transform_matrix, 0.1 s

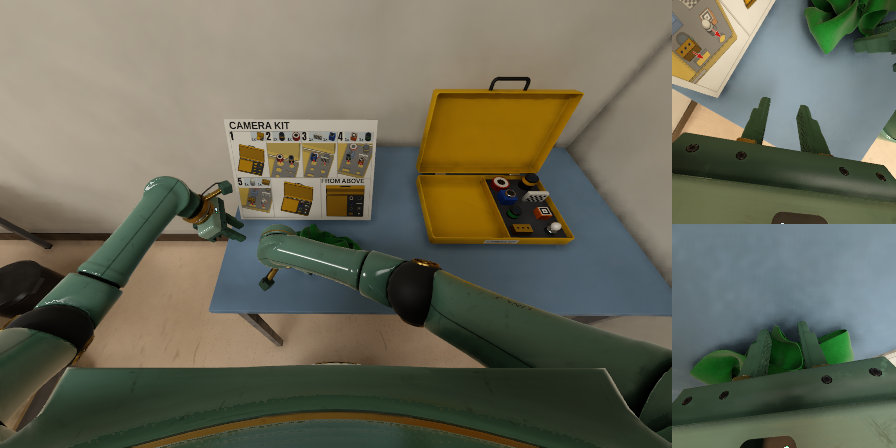R 417 92 19, 26 -13 -96, 42 91 -1, 34. L 486 269 82, 14 -39 -91, -94 -34 0, 34. Base. Head 0 56. Camera 109 0 675, 56 0 -83, 0 -100 0
right matrix: -0.866 0.425 0.264 0.417 0.404 0.905 -0.130 0.092 -0.295 -0.006 -0.956 0.019; gripper: 0.034
left matrix: 0.308 -0.941 0.143 0.486 -0.854 -0.339 -0.394 0.269 0.419 -0.001 -0.908 0.082; gripper: 0.034
base: 0.000 0.000 0.000
head: 0.001 0.976

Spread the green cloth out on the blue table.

right matrix: -0.866 0.424 0.266 0.419 0.405 0.906 -0.126 0.092 -0.295 -0.001 -0.956 0.015
